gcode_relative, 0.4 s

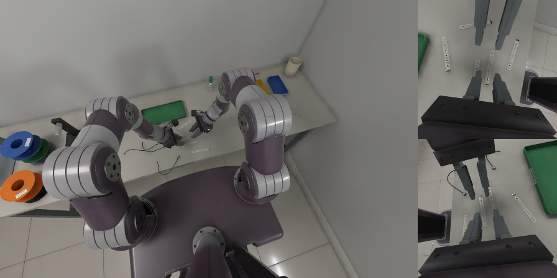R 423 -60 74, -3 65 -76, 100 5 0, 28. L 407 17 56, 4 -50 -86, -100 -9 0, 28. Camera 3 -19 849, 42 -13 -90, -29 -96 0

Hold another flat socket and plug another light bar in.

T2 G91 G1 X-4.2 Y-9.9 Z4.9 A0.2 B-0.1 C-0.5 S27.7
